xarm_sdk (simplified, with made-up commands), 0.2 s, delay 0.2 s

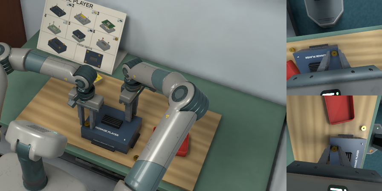R 618 -54 892, 0 0 -100, -100 9 0, 34. L 498 85 892, 0 0 -100, -3 100 0, 34. Base. Camera -455 -482 2214, 65 23 -72, 40 -91 7
right.set_servo_cartesian([617.8, -54.4, 892.0, 179.9, -0.2, -94.9])
right.set_gripper_position(224)
left.set_servo_cartesian([498.5, 85.0, 891.5, -179.9, 0.1, -178.6])
left.set_gripper_position(224)
base.move(0.0, 0.0, 0.0)

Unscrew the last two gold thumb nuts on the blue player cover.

right.set_servo_cartesian([617.8, -54.1, 892.1, 179.8, -0.3, -94.4])
right.set_gripper_position(84)
left.set_servo_cartesian([498.4, 84.4, 890.7, -179.9, 0.1, -176.4])
left.set_gripper_position(85)
base.move(-0.1, -0.1, 0.0)
